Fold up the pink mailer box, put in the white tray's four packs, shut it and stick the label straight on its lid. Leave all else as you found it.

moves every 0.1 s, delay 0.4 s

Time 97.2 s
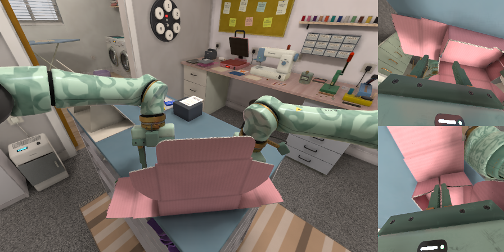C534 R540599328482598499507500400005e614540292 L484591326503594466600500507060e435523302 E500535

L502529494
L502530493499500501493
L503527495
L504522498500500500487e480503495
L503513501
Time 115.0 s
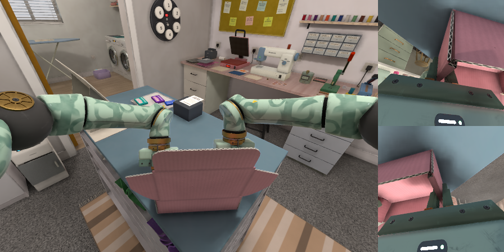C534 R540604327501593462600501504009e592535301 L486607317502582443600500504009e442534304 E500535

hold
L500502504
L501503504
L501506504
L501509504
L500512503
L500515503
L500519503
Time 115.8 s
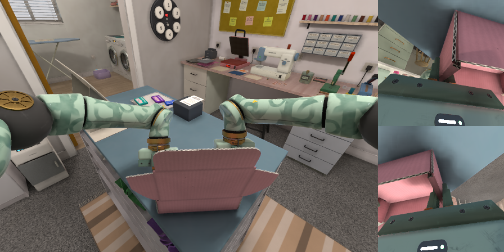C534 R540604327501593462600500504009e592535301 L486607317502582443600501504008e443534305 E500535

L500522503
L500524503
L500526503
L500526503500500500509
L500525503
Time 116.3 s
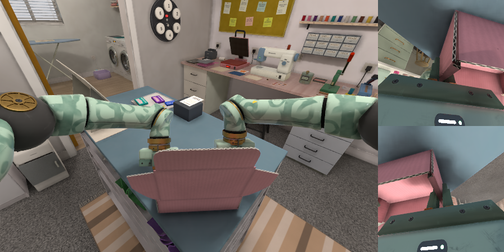C534 R540604328501593462600500504009e592535302 L486607318502582443600501504008e444535306 E500535

hold
hold
hold
hold
L500504501495500500516e484495497
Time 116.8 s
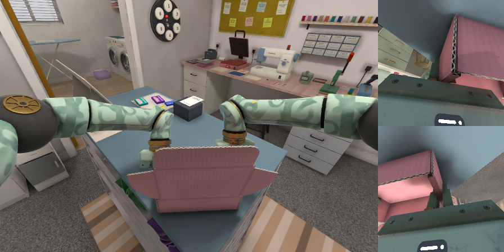C534 R540604328501593462600500504009e592535302 L486610319501584446600501504010e443535305 E500535

L500493503495501500520
L500481509
L501473516497500499505
L500467521499498500500
L495464524502495502505
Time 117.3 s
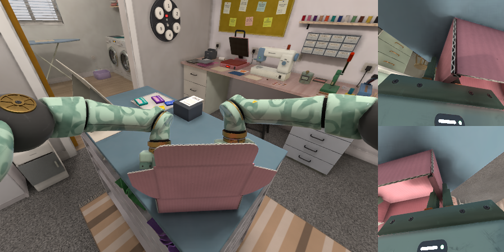C534 R540604327501593462600500504009e592535301 L486609318501584445600501503029e443534305 E500535

L484470521509484506500
R502502503500501500500 L472479516515472510505
R505500508500505500500 L465485512519466512500
R509498514500511500500 L463487511521463512504
R511499518500515500500 L464488509520462512500
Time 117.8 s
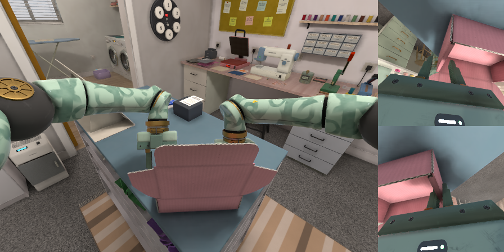C534 R540604327501593462600500504009e592535301 L484592326503584446600502510039e442524303 E500535

R510500521500517500500 L466490505517461510500e439486462
R510501523500518500500 L475494495511459505500e441498463
R509502523500518500500 L484499485506457499500
R509502524500518500500 L495502476500458493500
R510502524500518500500 L503506471497461489500
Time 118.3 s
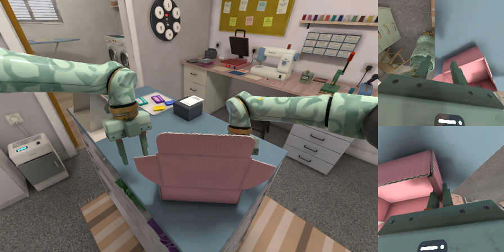C534 R544603333495593463599500487009e594536301 L465584331507599485571506570048e416511290 E500535

R510503525500518500500 L505506476496469489500
R510503524501518500500 L504505483496479492500
R509504523501516500500 L503503492497489496500
R508504522500514500500
R505506521500512500500 L501502502
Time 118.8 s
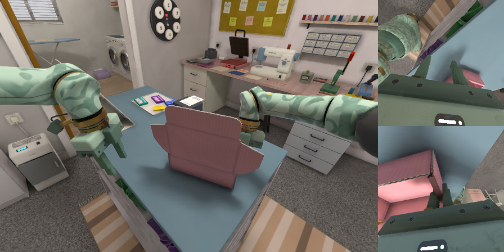C534 R549603344483593466589500454009e592539301 L460584320520598501506498600048e397515277 E500535

R504507519500511500500
R503506514500507500500
R503505508500502499521
R502504506
hold
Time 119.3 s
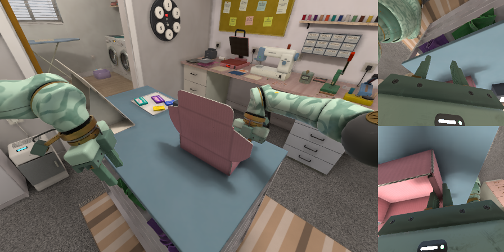C534 R552604354474593473573500431009e588544302 L460584316526597502492501600048e395516276 E500535

hold
R501500505501500499503
R503490506503500497500
R506478507505501494505
R511468505508506491500
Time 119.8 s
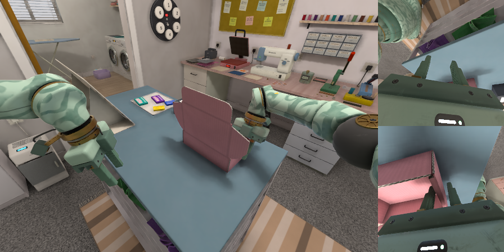C534 R553604355473593474570500429030e587544302 L460584316526597501492501600048e395516276 E500535

R517465501508513489509
R525471494506525488500
R532480488504536489511
R537484483504542490500
R541486480504541491505
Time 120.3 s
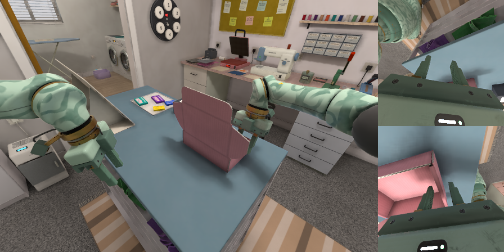C534 R556593356483597484565499424047e597532299 L460584316526597501492501600048e395516276 E500535

R546489476502533493500e533477470 Le484505483
R550492473501524495504
R553496471500514497500
R553499471499506499503
R551500471498503500500
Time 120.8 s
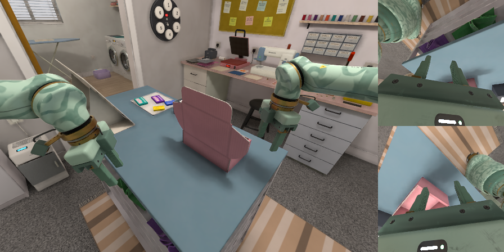C534 R574582347497600500505500400063e618522285 L460584316526597501492501600048e395516276 E500535

R547501473498502500500
R537501479
R526501487498501500500
R514502495
R505502500499500500503
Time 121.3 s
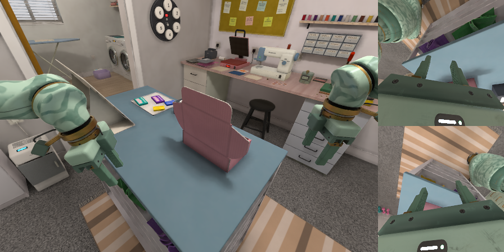C534 R601579330500600501485501401070e636523264 L460584316526597501492501600048e394516276 E500535

hold
hold
hold
hold
hold
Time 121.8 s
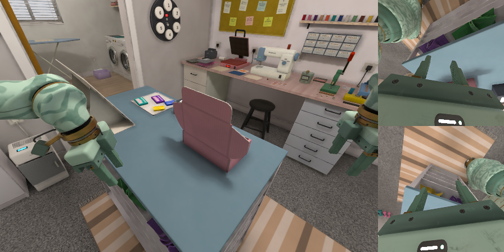C534 R610579324500600500484500401073e639525259 L460584316526597501492501600048e395516276 E500535

hold
R501501502 L499501503
hold
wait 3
B500498502
B499495504
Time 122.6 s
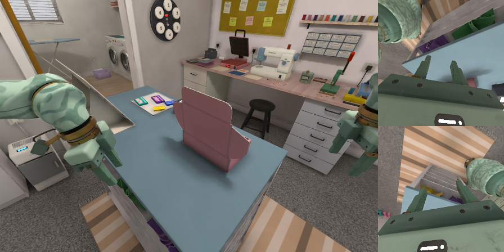C534 R610579324500600500484500401073e639525259 L460584316526597501492501600048e394516276 E500535

R501502503 B498493506
B498491508
B498489510
B497486512
B497484514
B497482516
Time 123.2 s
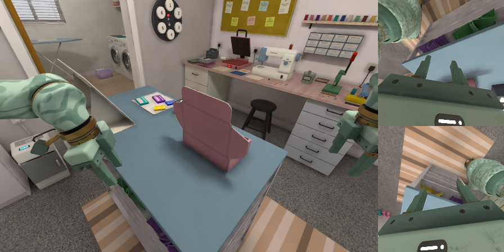C534 R610579324500600500484500401073e639525259 L460584316526597501492501600048e394516276 E500535

B496479518
B495477520
B495475521
B495473523
B495470525
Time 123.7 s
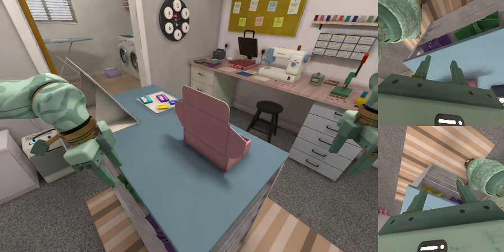C534 R610579324500600500484500401073e640525259 L460584316526597501492501600048e395516275 E500535

B496466524
B497464525
B496462528
B494462532
B494460539
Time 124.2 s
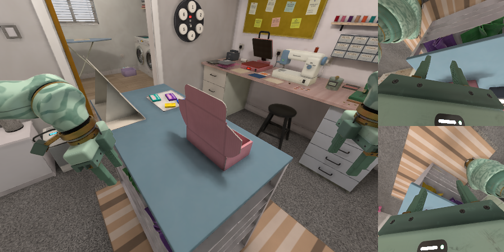C533 R608579326500600500484500401073e636525263 L458584318525597502492500600048e391518278 E500535

L499496488502500500500 B494460540
B491459539
B490456541
B490453543
B492452541
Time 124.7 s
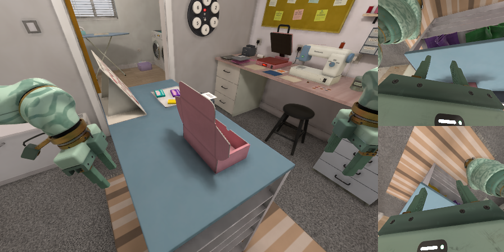C535 R604580320500600499484499401073e633524251 L454586312526597501492502600048e384518264 E500535

B492452541
B492451543
B491450544
B491448546
B492446547
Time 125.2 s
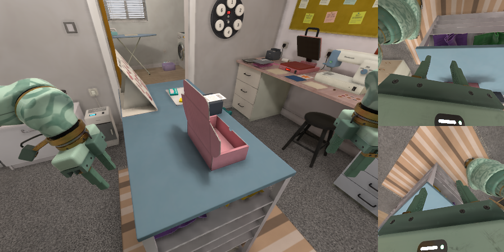C535 R605580321500600499484499401073e633524255 L454585314525597502492501600048e384518268 E500535

B492444548
B491443549
B490443549
B490442550
B491441551
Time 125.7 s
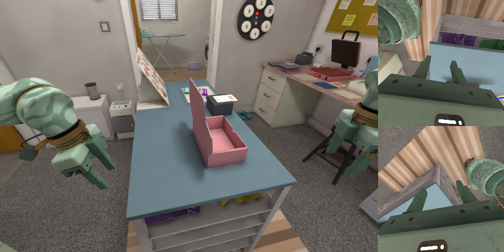C534 R605580322500600500484500401073e633524255 L454585314525597502492500600048e385519268 E500535

B491440552
B491440552
B492439552
B492439553
B490438554
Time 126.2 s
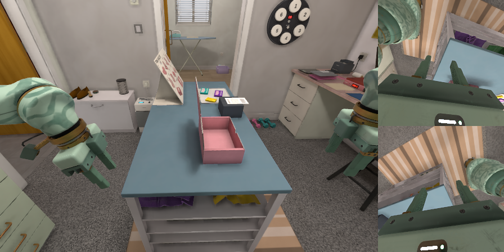C533 R605579325500600501484501401073e632524265 L454584318525597503492499600048e386519277 E500535

B489438554
B489438554
B490438554
B490438553
B490438554
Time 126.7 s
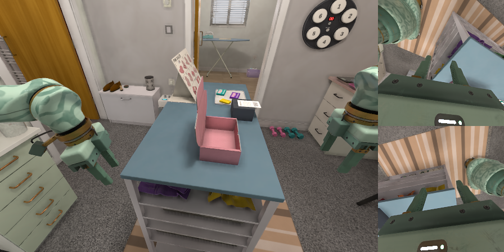C533 R604580328500600500484500401073e631524267 L454585320525597502492500600048e387520279 E500535

B492437555
B493437554
B492438553
B490439552
B489440552
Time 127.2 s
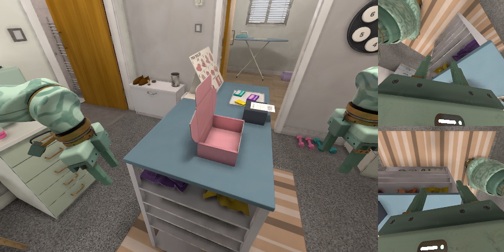C534 R605580325500600499484499401073e632524260 L454586317525597501491501600048e386519272 E500535

B489441552
B490441551
B490442550
B491443550
B491445549
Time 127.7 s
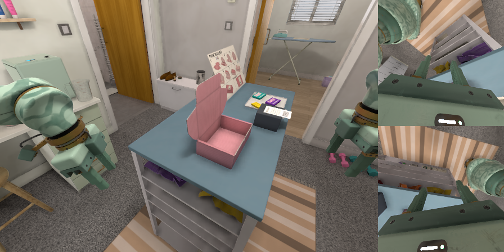C534 R605580321500600500484500401073e633524255 L454585314525597502492500600048e384519268 E500535

B491445548
R500501500 B491446546
B491447545
B491448545
B492450544
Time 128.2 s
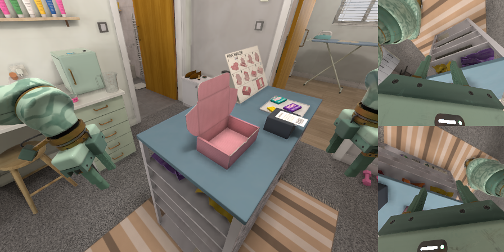C535 R605580321500600499484499401073e633524255 L454585314525597502492500600048e384519268 E500535

B492451542
B492453540
B492455539
B493457538
B493458536
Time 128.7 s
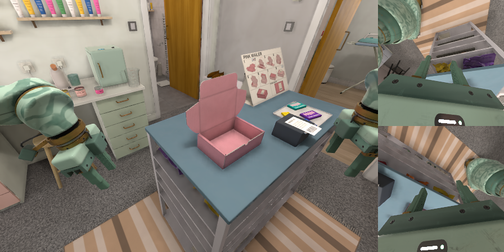C534 R605580322500600500484500401073e633524255 L454585314525597502492500600048e384519268 E500535

B492460534
B494462533
B495464532
B494466530
B493467528
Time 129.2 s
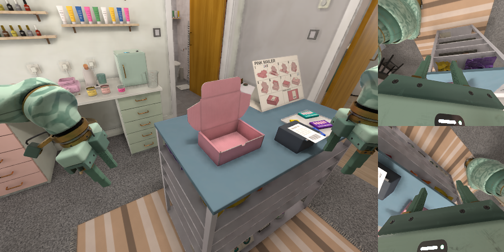C533 R604579327500600501484501401073e631524268 L454585320525597503492499600048e386520280 E500535

B494469526
B495471525
B496474523
B496477521
B496479519
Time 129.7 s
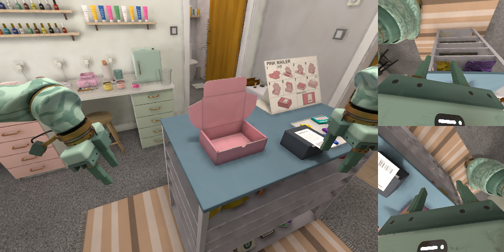C533 R604580328500600500484500401073e631524267 L454586320525597502492500600048e387520278 E500535

B496480517
B496482515
B497485513
B498487511
B498490509
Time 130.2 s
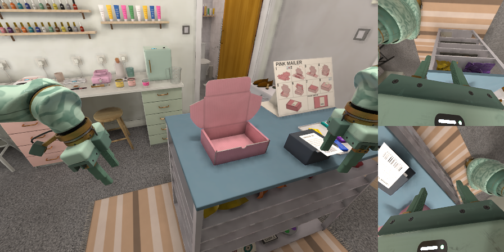C533 R604580328500600500484500401073e631524267 L454586320525597502492500600048e387519278 E500535

B498492507
B499494505
hold
B500499501
hold
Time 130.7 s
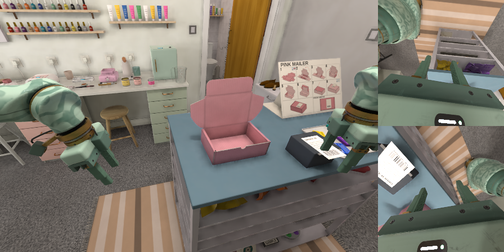C533 R604580328500600500484500401073e631524267 L454586320525597502492500600048e387520278 E500535

hold
hold
hold
R500502503 L500502502
B501497501
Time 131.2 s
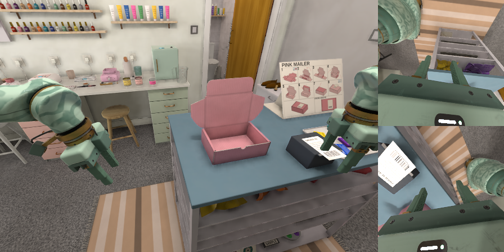C533 R604580328500600500484500401073e631524267 L454586320525597502492500600048e387520278 E500535

B503490502
B507481503
B510472505
B513463507
B516456508
B518450509
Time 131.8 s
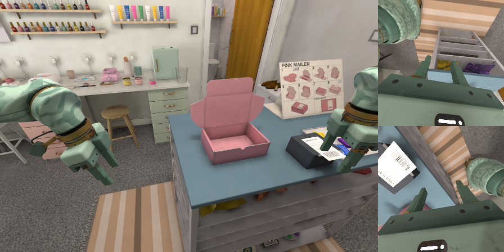C533 R604580328500600500484500401073e633524268 L455586320526597502492500600048e389520279 E500535

B520445510
B522440511
B523437512
B524434512
B524434512
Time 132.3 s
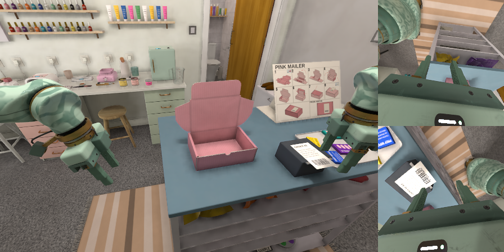C533 R604580328500600500484500401073e634524268 L454586320525597502492500600048e390520279 E500535

B523436512
B523438512
B522441511
B520445510
B518450509
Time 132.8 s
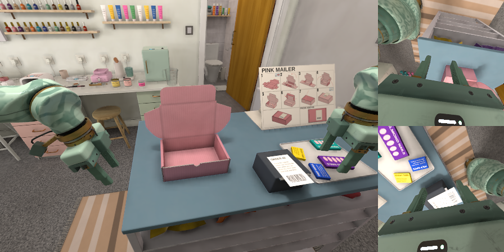C533 R604580328500600500484500401073e633524268 L454586320525597502492500600048e389520279 E500535

B515457508
B512465506
B509474505
B506482503
B503491502
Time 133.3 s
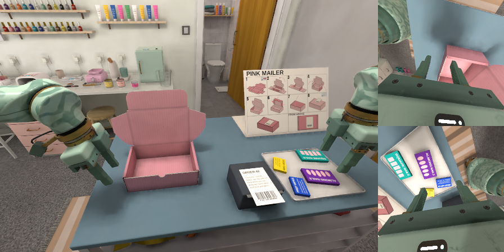C533 R604580328500600500484500401073e632524268 L454586320525597502492500600048e388520278 E500535

hold
hold
hold
hold
R500502503 L504512507500500500486
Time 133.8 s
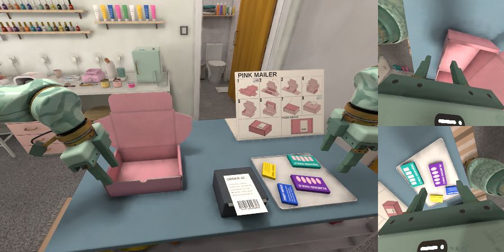C533 R604580328500600500484500401073e630524267 L454586320525597502492500600048e386520278 E500535

L506523510500500500480
L507529510
L507530506500500500497
R501501502 L506528504
L505523503
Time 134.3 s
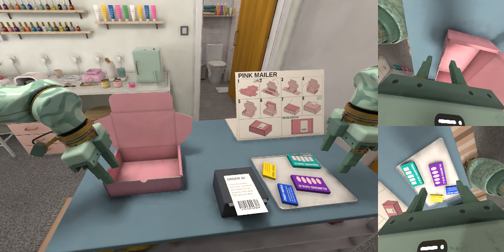C533 R604580328500600500484500401073e631524267 L455589321525597502492500600028e388521281 E500535

L503513503
L501505502
hold
L499502502500500500485
hold
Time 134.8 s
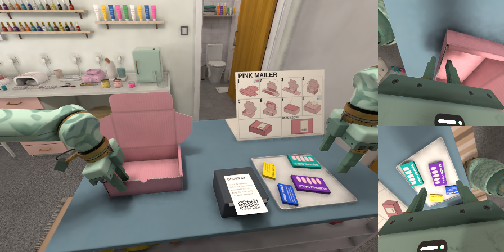C533 R604580328500600500484500401073e631524267 L459602322525597502492500600025e391527286 E500535

hold
hold
L500501503500500500490
hold
hold
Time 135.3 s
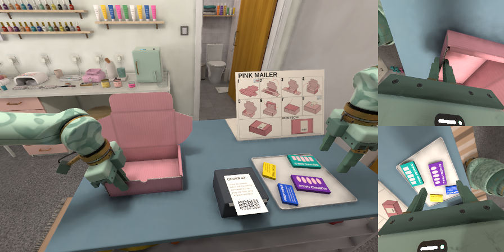C533 R604580328500600500484500401073e631524267 L459603322526597502492500600010e391527285 E500535

hold
R501503503500500500497 L500501500
R500511504500500500497 L503500492
R499520506 L506500482499501500500
R498530508 L508500475500502500500e488489483
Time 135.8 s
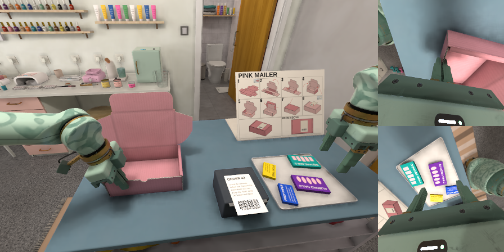C533 R604580328500600500484500401073e631524267 L459603323526597503492500600002e391527285 E500535

R498535509 L508501472500503500500e486494483
R499531508 L508501475
R499522506 L506502481499502499500
R500512504 L504502490
hold
